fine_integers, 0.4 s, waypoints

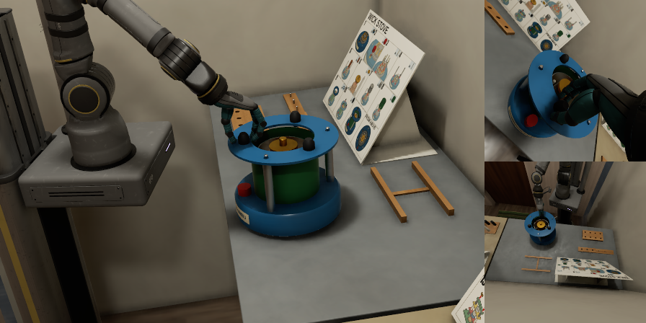R 398 -56 192, 0 1 -100, 94 34 0, 30, tips 13 17 105, 20 59 106, 5 60 106. Base. Camera 609 -1187 734, -17 87 -46, 99 14 -10
39841,-5622,19156,-18013,-25699,-82,2999,1329,1658,10477,2026,5883,10577,528,5951,10569,0,0,0

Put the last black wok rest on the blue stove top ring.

39869,-5690,19640,-18019,-25700,-77,3284,1279,1590,10476,2026,6083,10577,526,6112,10568,-19,8,0
